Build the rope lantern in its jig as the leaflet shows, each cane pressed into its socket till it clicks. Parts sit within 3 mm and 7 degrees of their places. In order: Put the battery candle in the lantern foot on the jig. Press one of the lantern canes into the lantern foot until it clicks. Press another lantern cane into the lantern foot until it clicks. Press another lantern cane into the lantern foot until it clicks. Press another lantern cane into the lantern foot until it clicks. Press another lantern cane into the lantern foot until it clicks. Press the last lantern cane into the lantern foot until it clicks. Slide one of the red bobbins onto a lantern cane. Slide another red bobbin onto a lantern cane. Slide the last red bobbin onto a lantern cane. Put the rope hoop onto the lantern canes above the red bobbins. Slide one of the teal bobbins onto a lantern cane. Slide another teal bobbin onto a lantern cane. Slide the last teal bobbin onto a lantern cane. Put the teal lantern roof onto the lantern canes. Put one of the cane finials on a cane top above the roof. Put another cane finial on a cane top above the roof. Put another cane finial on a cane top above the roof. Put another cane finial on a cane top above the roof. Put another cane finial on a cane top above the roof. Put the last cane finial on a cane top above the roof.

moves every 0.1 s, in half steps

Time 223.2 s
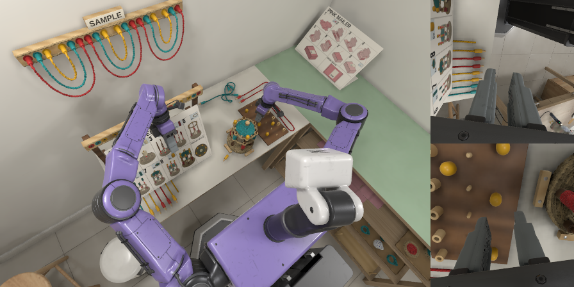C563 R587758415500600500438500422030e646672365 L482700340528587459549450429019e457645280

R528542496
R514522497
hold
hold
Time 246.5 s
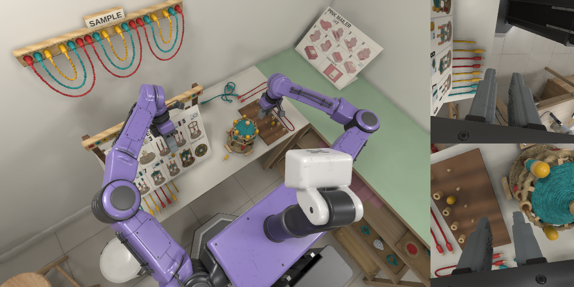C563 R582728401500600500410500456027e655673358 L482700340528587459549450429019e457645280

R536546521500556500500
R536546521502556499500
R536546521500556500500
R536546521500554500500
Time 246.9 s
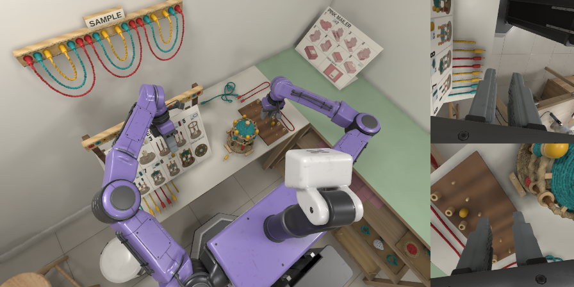C563 R588735404500600500401500483027e657676356 L482700340528587459549450429019e457645280

R536544521500554500500
R536546521500554500500
R536544521502554499503
R536546521502554499500
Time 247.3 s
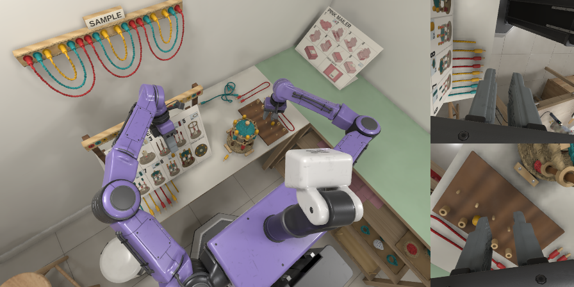C563 R593742407500600500401500511030e658677355 L482700340528587459549450429019e457645280

R536546521500554500500
R536546521500554500500
R536546521500556500500
R536544521500556500500
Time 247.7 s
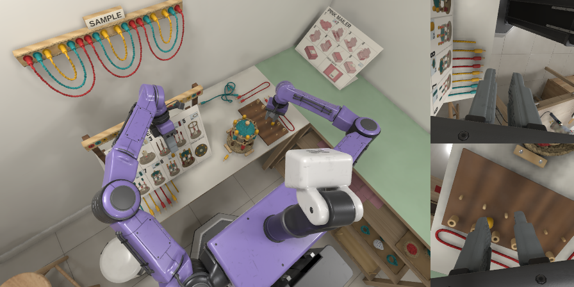C563 R598749410500600500407500538030e659679354 L482700340528587459549450429019e457645280

R536546521500556500500
R536544521500554500500
R536546521502554499500
R536544521502552499500
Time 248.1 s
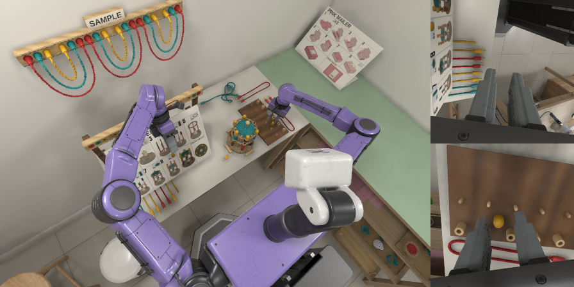C563 R603756413500600500422500562030e659679354 L482700340528587459549450429019e457645280

R533542520502550499500
R527532515500540500500
R519524512500530500500
hold
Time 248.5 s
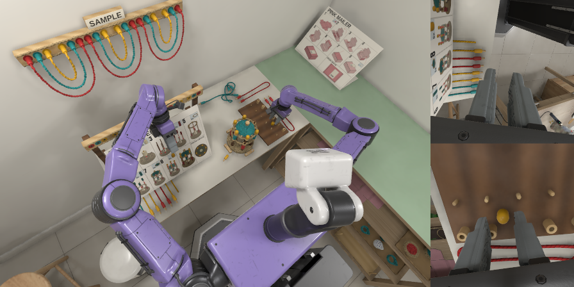C563 R608761416500600500438500578030e658679354 L482700340528587459549450429019e457645280

hold
hold
hold
R502518499
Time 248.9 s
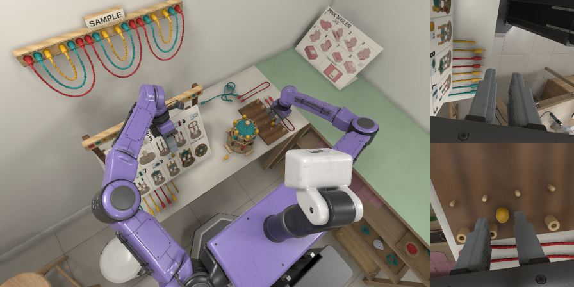C563 R608762416500600500441500581030e658679355 L482700340528587459549450429019e457645280

R502536499
R502554499
R500556500
R500544500
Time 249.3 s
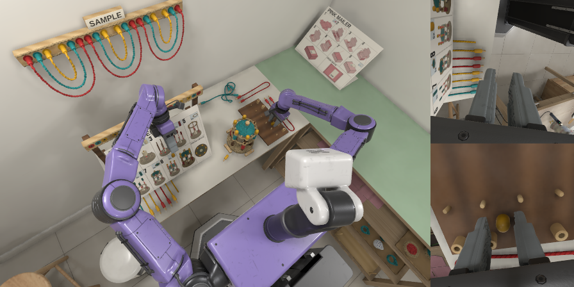C563 R608769416500600500441500581030e656678357 L482700340528587459549450429019e457645280

hold
hold
R500502500500500500483
hold
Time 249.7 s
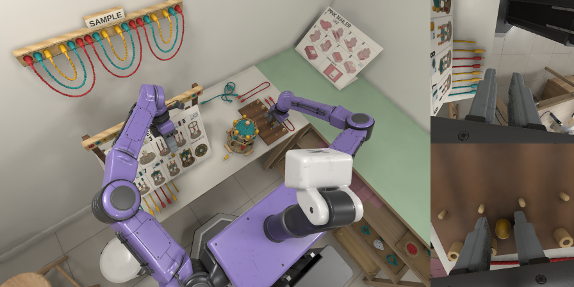C563 R608771416500600500441500581018e655677358 L482700340528587459549450429019e457645280

R500500500
hold
R500498500
R500488500500500500496
R500474500
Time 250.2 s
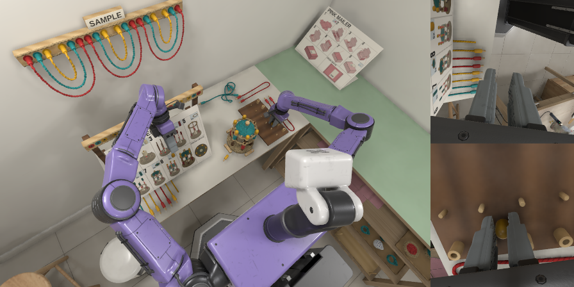C563 R608771416500600500441500581017e655677358 L482700340528587459549450429019e457645280

R497446497
R492420495500498500500
R481406488500484500500
R475408484500472500500
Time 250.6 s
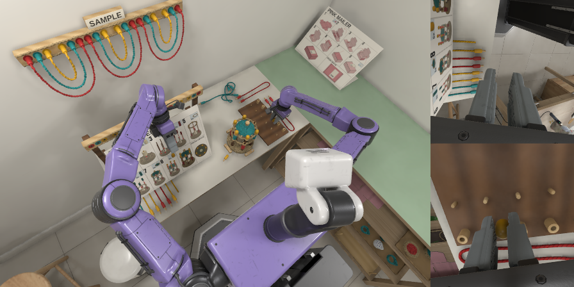C563 R607760415500600500438500579017e658679355 L482700340528587459549450429019e457645280

R477434485500472500500
R484460491500480500500
hold
hold
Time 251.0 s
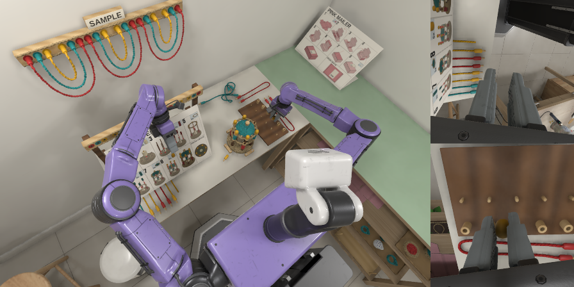C563 R605753414500600500430500572017e659680353 L482700340528587459549450429019e457645280

hold
hold
R497496497500486500500
R494492496500472500500
R492488495500458500500
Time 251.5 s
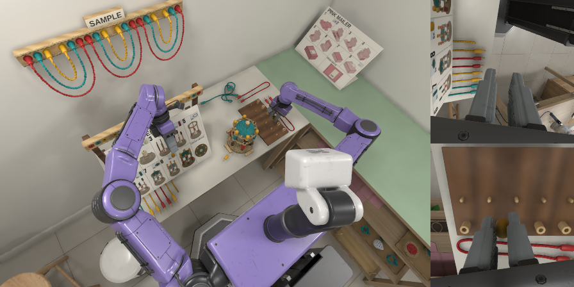C563 R604753414500600500427500568017e659680353 L482700340528587459549450429019e457645280

R489486493500452500500
R486484492500450500500
R484484491500450500500
R484482491500452500500
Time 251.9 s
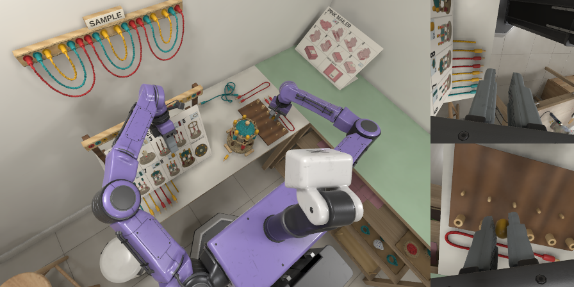C563 R602751413500600500412500548017e659680353 L482700340528587459549450429019e457645280

R483482489500452500500
R481482488500452500500
R478482487500450500500
R478482487500450500500
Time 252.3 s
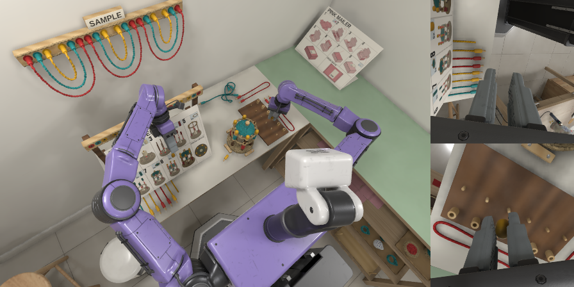C563 R600748411500600500403500525017e659679353 L482700340528587459549450429019e457645280

R479480489499450498500
R479480489500450500500
R479480489500450500500
R478480487500450500500
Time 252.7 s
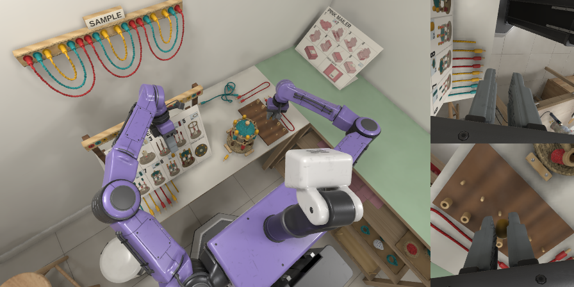C563 R597745410500600500400500500017e658678354 L482700340528587459549450429019e457645280

R478482487500450500500
R478482487500450500500
R478482487500450500500
R478480487500452500500
